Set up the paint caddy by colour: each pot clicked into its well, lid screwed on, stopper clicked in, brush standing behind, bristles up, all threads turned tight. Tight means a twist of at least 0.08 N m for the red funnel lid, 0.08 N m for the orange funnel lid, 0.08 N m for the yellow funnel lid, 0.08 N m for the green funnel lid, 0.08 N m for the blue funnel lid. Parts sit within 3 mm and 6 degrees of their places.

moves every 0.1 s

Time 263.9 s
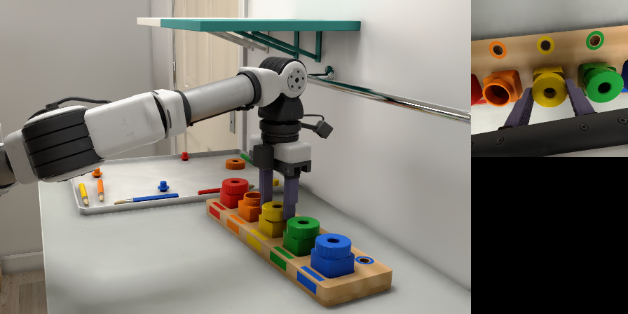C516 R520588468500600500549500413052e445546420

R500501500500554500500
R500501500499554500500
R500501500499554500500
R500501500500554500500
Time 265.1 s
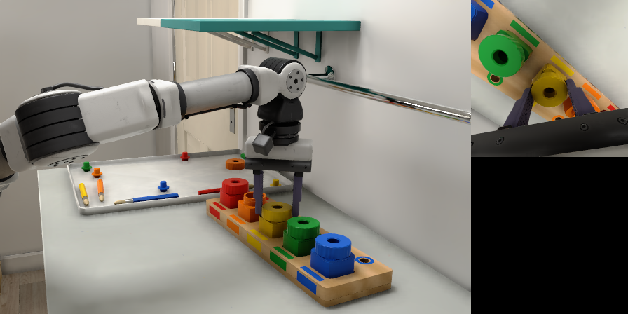C516 R520588468500600501403500524053e443541421

R500501500500536500500e501501500
R501501500500521500500
hold
hold
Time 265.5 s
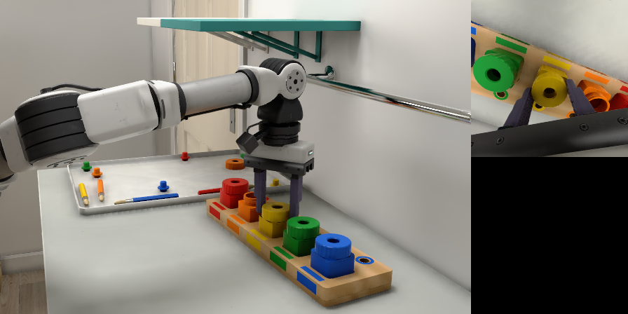C516 R520588468500600501412500547052e443542421

hold
R500501500500500501512
hold
hold
R500501500500501500500
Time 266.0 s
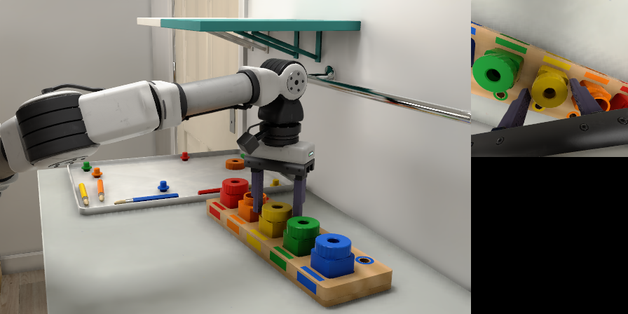C516 R520589468500600501412499547064e443542421

hold
hold
hold
hold
R500494500
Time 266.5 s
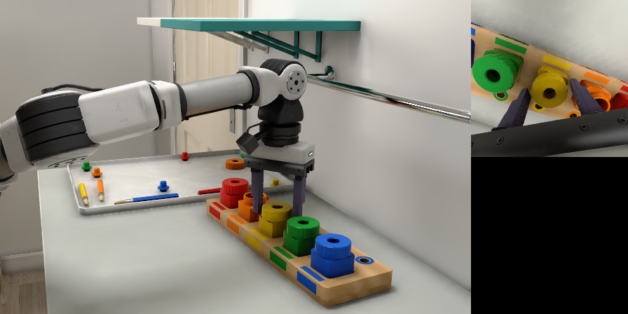C516 R520589468500600501412499548064e443542421

R500488500
R499484501500499500500
R497484504500497500500
R490489514500492499500
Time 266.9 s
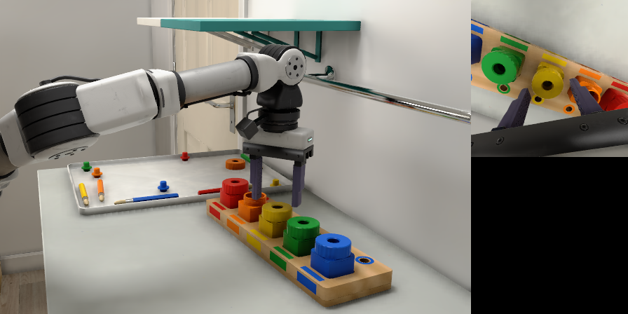C516 R519582469500600501411500545064e443539422

R481496526501485498503
R473501539501477497500
R468503548501470497500
R468503555501465496500
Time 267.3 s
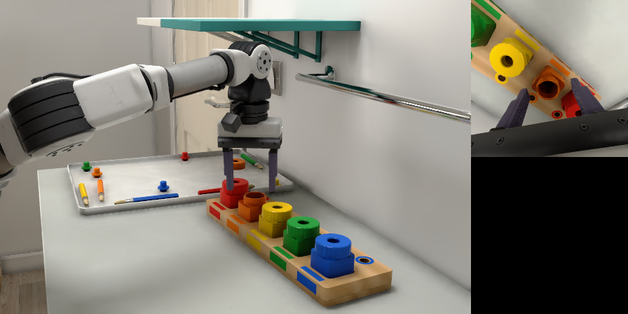C516 R507582487504600502401504510067e441538421

R471504558501461495500e514512508
R475504559500460495500e521515514
R479505560499460495500e523512521
R483505561499460494500
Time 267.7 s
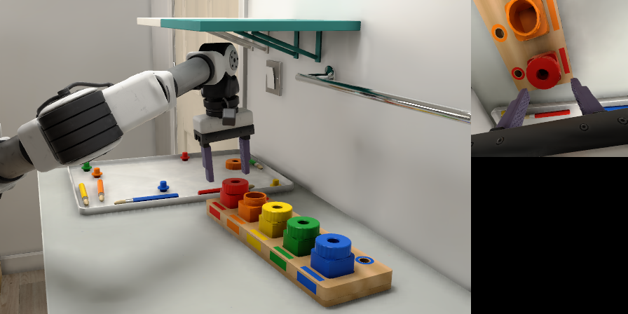C516 R497584512510599506412512454067e449542427

R486505562499460493503
R491504563498460493500
R494504563497460493500
R498504564496460492500
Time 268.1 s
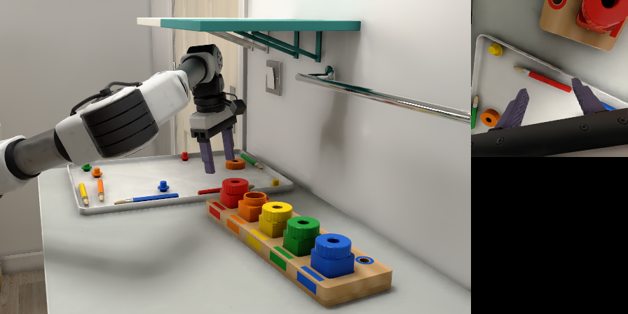C516 R493586538516598510455516412070e459544444

R501503564496460491500
R505501564496461491500
R508499564495461491500
R511498564495463491500
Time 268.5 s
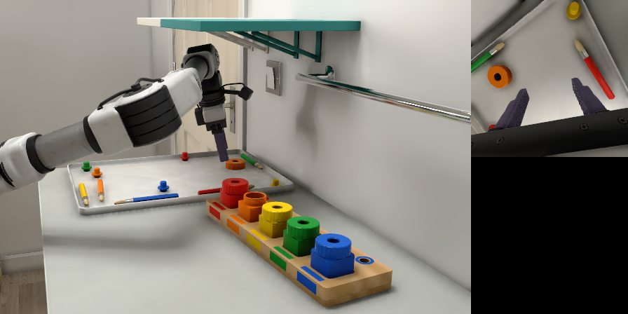C516 R494586566522597513512511401070e465545467

R513497563495466491500
R515498558496472492500
R514501552497478493500
R511509538498486495500
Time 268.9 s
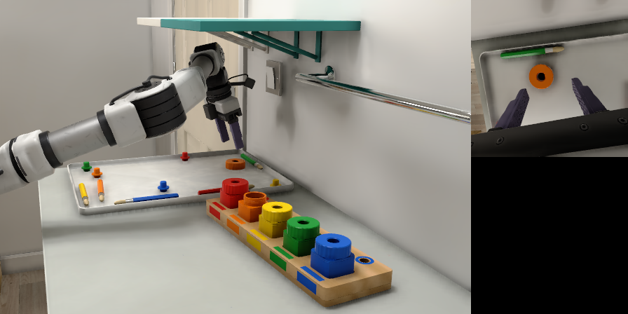C516 R499587589525595516549502413070e465547491

R508516522499492497500
R505517509
R503514502
R501507500
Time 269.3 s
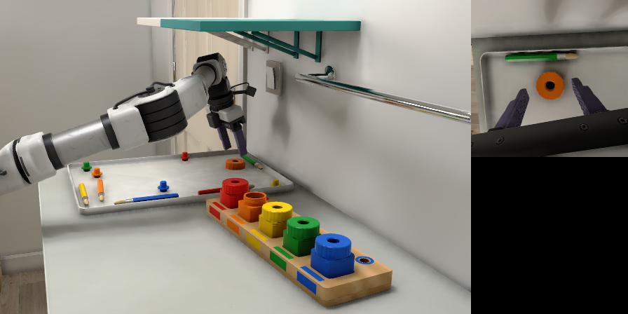C516 R501593593526595516553500415070e465551496

R500502499
hold
hold
R500504500
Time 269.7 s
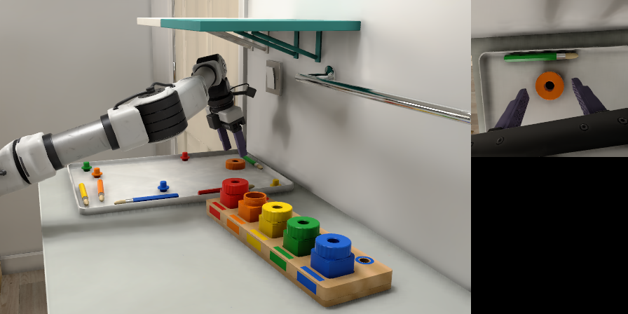C516 R501593593526595517552500415070e465551496

R500509501499500500500
R500516501
R499519501
R500516499
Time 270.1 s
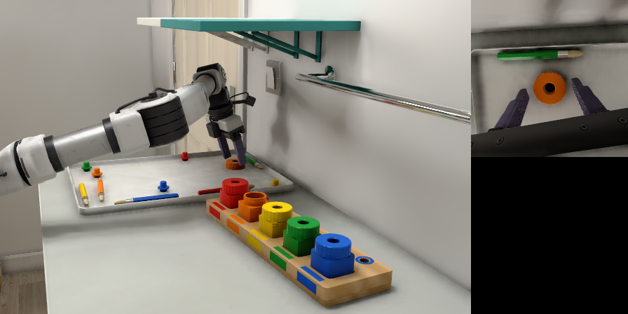C516 R500600593526595516552499415070e466553496

R500510499
R500505500
hold
hold
R500500500500500500479
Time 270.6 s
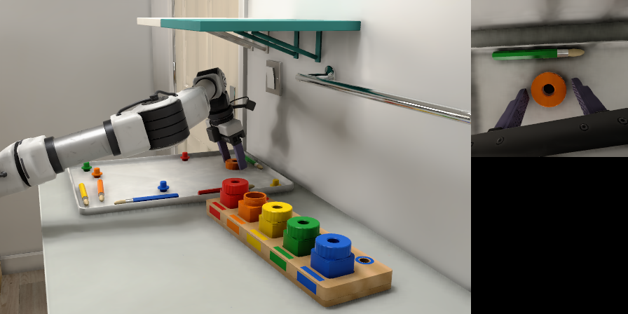C516 R501602593526595516552500415070e466555496

hold
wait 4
R500500500500500500496
hold
hold
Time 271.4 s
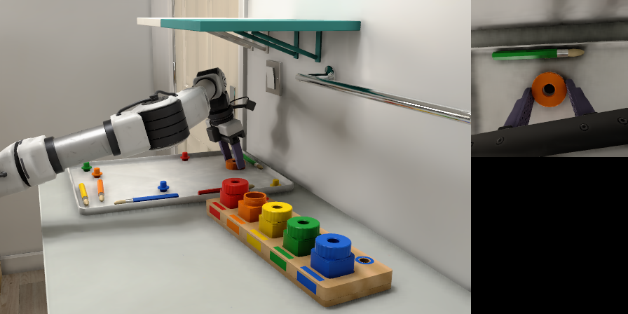C516 R501602593526595516552499415052e466555496

R497495497500499500500
R492491493500497500500
R483486482498493501500
R476484470497488502500
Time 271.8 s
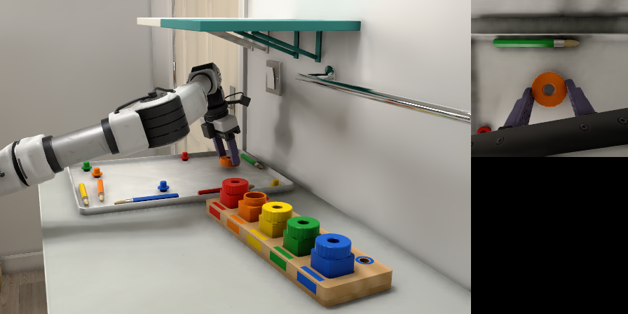C516 R496597588525595516558498419052e466552491

R474484459497483503500
R476486451496479503500
R486489445496477503500e500502447
R498492443496476503500e499510447
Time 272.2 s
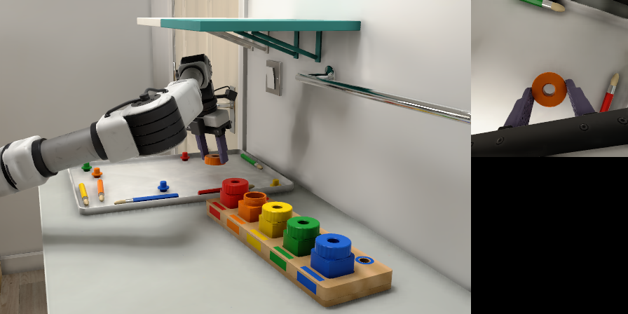C516 R488592567517597518580497440052e467550471

R511495444497476504500e497513451
R521497446498476503500
R530498448498476502500
R535498450499476502500
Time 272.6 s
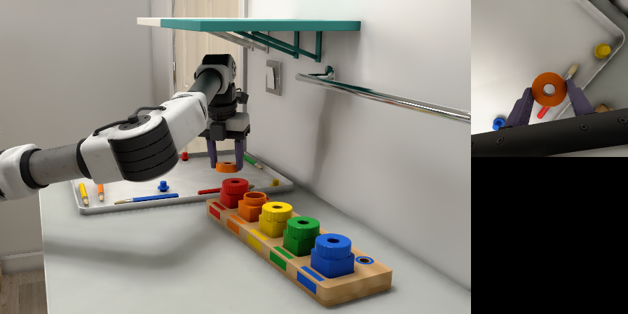C516 R498590545507598519596499472052e465556452

R537498452500476502500
R537497453500475502500
R537496452500475501500
R534495452501476501500
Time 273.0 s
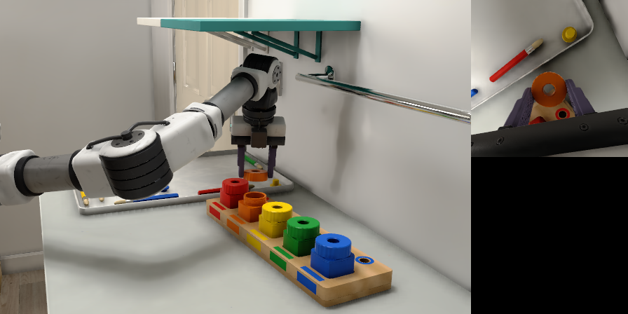C516 R514589525497598521600502507052e464560445

R527492449502476501500
R519488447503476501500e491487485
R508483446503476500500e485477479
R498479446504476500500e482475477
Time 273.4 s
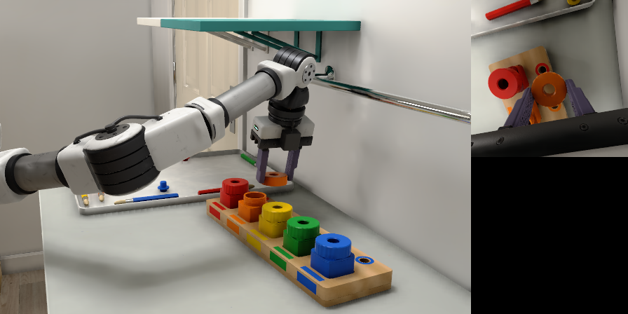C516 R520583502488597522591502541052e460556438

R486479450504477501500e480481474
R478482457504479501500e480484474
R478492471503484501500e481488477
R482503483502489501500e487496483
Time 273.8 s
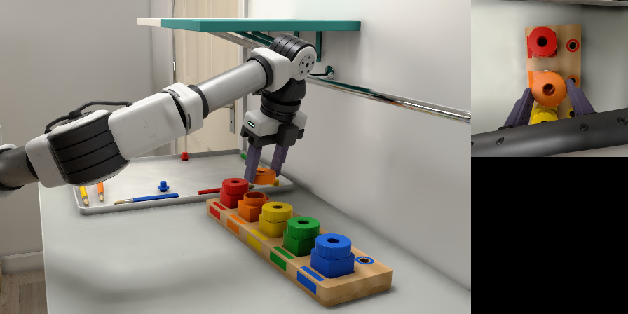C516 R512578486481595523577500564052e452549427

R489510495
R495511500
R499507502
R500503501500500500500
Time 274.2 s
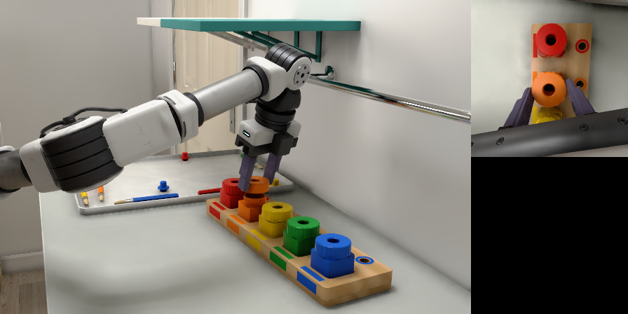C516 R510581486480595523575500566052e450551424

hold
hold
R500501500500500500490
R500503499
R500507499501500500500
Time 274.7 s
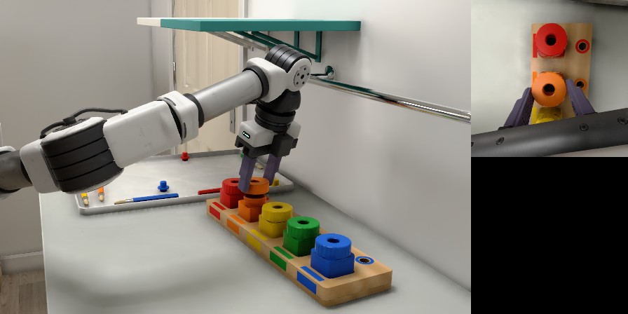C516 R510582486480595523575500566052e450551424

R500509499
R500510500
R500509500
R500507500
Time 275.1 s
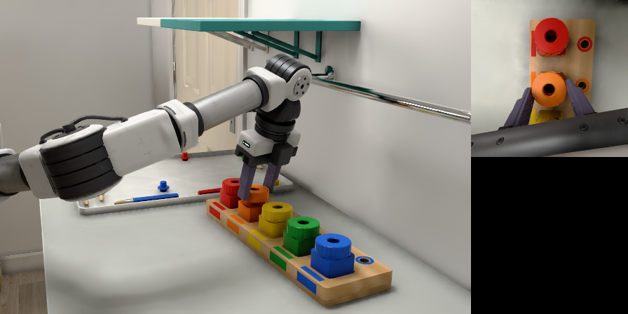C516 R510586486480595524575499566051e450554422

R500504500500500500515
hold
hold
hold
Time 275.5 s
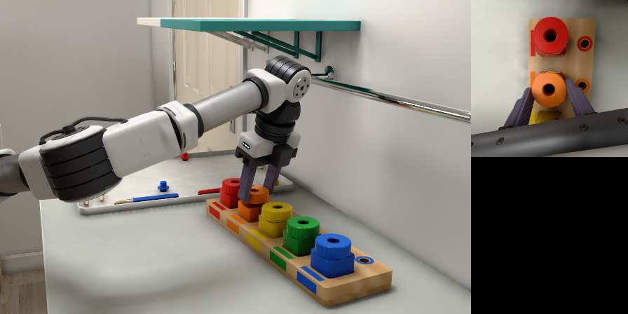C516 R510586486480595524575499566057e450554422

hold
hold
hold
hold
hold
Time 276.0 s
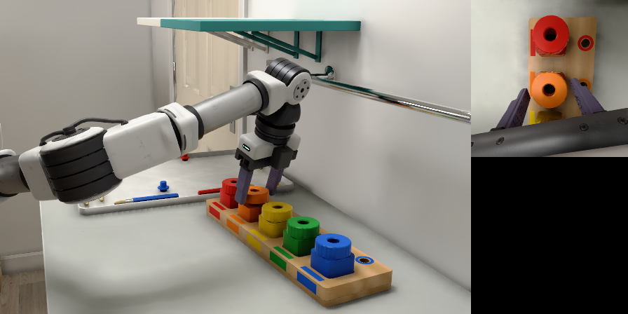C516 R510587486480595524575499566066e450554422

R500500500496500497500
R500500500493500494500
R500500500488500491500
R500500500486500489500
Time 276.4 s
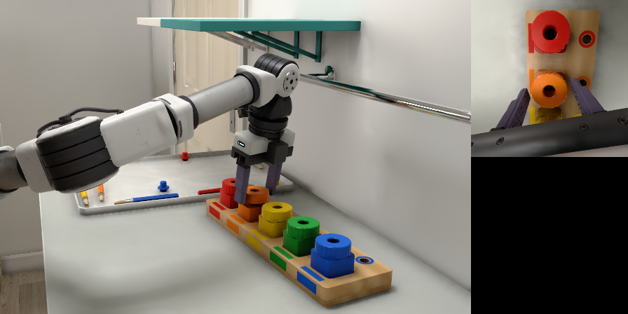C516 R510587486490599512575500566066e449551423

R500499501487500489500
R499499500490498492500
R500499500495489496500
R500500500499477498500
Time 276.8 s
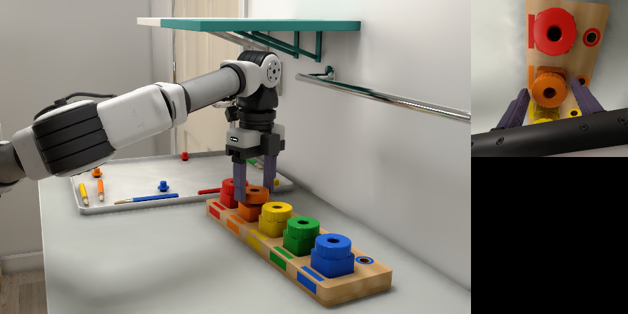C516 R510586486500600500567500574066e447545424

R500500500500465500500
R500500500500458500500
R500500500500455500500
R500500500500454500500
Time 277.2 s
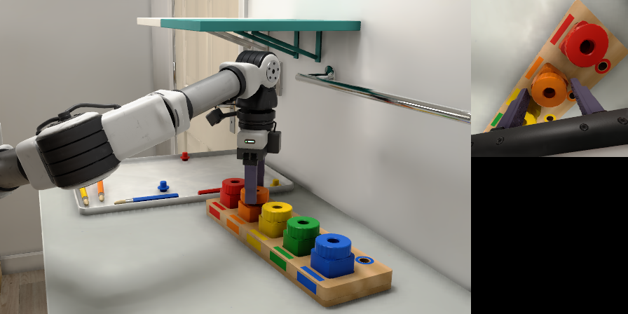C516 R510587486500600500513500599066e449549423

R500500500500453500500
R500500501500454500500e503506501
R500501500500461500500
R500500500500470501500
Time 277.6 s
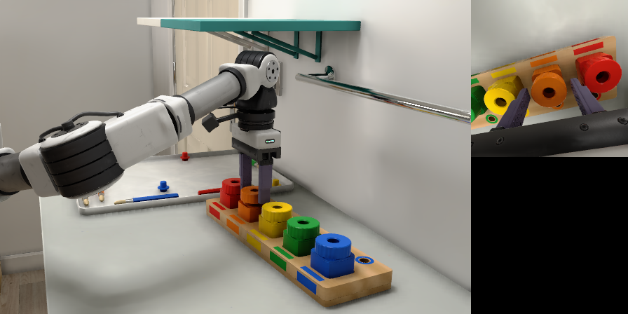C516 R510587486500600500454501589066e450553423

R500500500500483501500
R500500500500494500500
R500500500
hold
hold
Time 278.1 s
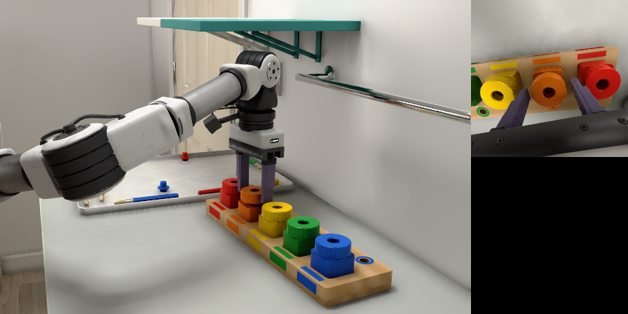C516 R510587486500600500445500584066e450553423

hold
hold
R501500499
R501500499500500500482
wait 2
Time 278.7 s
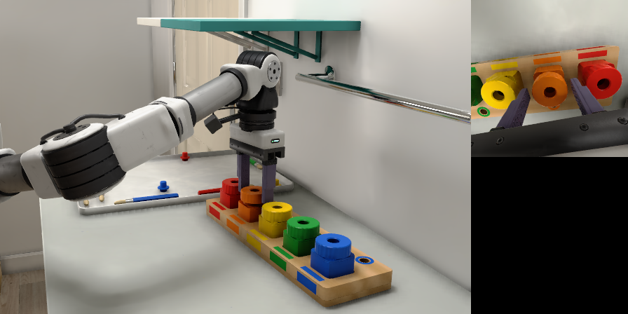C516 R511587486500600500445500584066e450553423

hold
hold
hold
R500500500500502500500
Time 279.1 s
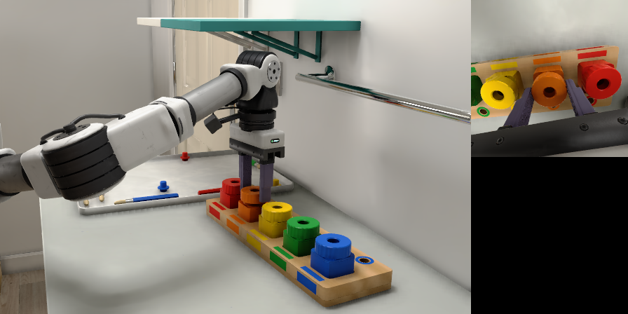C516 R511587486500600500445500584052e450553423

R500500500500514500500
R500501500500528500500
R500501500500541500500
R500501499500550500500
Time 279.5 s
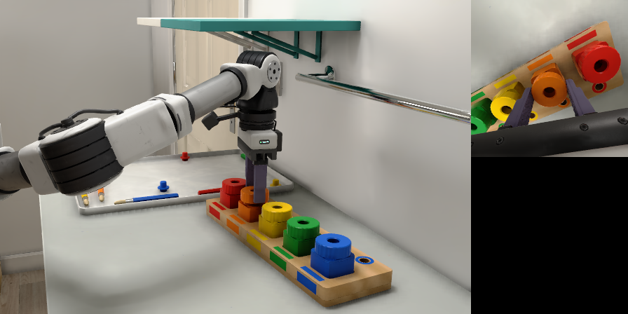C516 R511587486500600500488500599052e450552423

R500501499500555500500
R500501499499556500500
R500501500499556499500
R500501499499555499500
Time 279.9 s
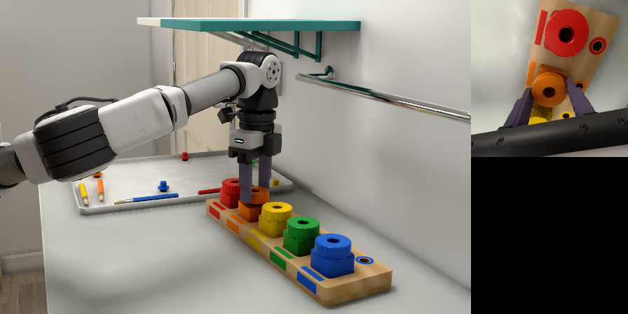C516 R511587486500600500564500577052e448547423

R500501499499555500500
R500501499500556500500
R500501499500556500500
R500501499499556500500e499495502
